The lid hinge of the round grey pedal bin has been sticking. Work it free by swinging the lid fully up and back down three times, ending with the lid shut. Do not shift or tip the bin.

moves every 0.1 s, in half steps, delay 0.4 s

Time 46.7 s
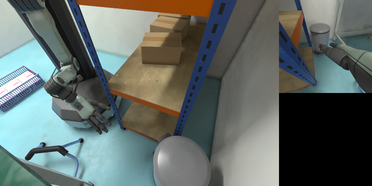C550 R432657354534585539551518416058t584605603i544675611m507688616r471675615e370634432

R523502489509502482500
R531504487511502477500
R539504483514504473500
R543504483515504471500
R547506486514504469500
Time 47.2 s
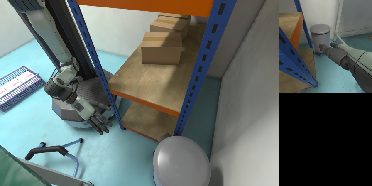C550 R434657353538583541551518416058t584605603i544675611m507688616r471675615e370634432

R547506488514504469500
R550504489515504471500
R551506491515506471500
R555508493514506469500
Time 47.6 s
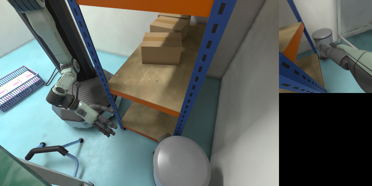C550 R443657350554569548553516417058t584605603i544675611m507688616r471675615e372634428

R558506496514504469500
R562506499514504469500
R563508502516506470500
R567508505516506470500
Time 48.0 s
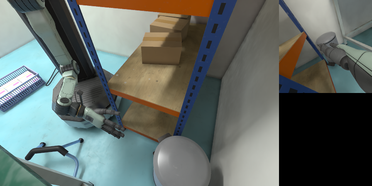C550 R455658348569550553554513417058t584605603i544675611m507688616r471675615e373634424

R571508509515504471500
R571508512514504473500
R564506513511504477500
R551504513507504483500
